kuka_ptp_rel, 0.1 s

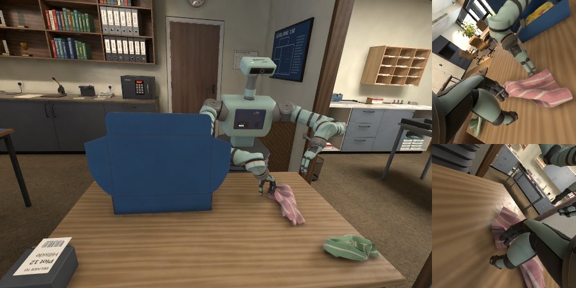R joints 72 30 -56 70 124 -86 -39, 523 -13 35, 0 0 -100, -31 95 0, 35, tips 13 16 105, 18 63 106, 3 63 105. L joints 65 64 -45 109 100 -75 27, 525 159 152, 0 0 -100, -65 76 0, 33, tips 12 -16 105, 18 -61 105, 3 -62 105. Torso joints 210. Base. Camera 1302 -373 566, -93 14 -35, 13 99 5

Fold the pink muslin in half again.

R: PTP_REL {A1 -0.16, A2 -0.61, A3 -0.14, A4 -0.39, A5 -0.53, A6 0.42, A7 -0.17}
R: GRIP(34.6)
L: GRIP(33.0)
